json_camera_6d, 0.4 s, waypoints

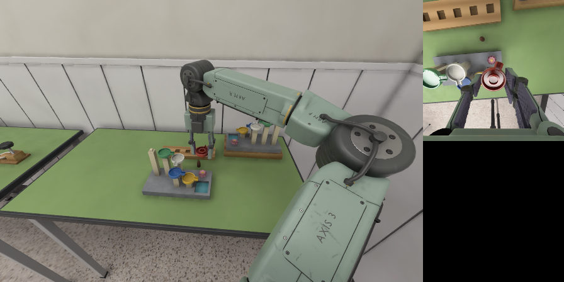R -32 32 569, 1 81 59, 98 10 -14, 46. Base. Camera 529, 0 -81 -59
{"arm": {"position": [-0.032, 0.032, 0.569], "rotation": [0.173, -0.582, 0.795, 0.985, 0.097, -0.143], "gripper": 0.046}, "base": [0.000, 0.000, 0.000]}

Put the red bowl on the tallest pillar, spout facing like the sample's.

{"arm": {"position": [-0.132, 0.004, 0.562], "rotation": [0.784, -0.371, 0.497, 0.620, 0.463, -0.633], "gripper": 0.038}, "base": [0.000, 0.000, 0.000]}
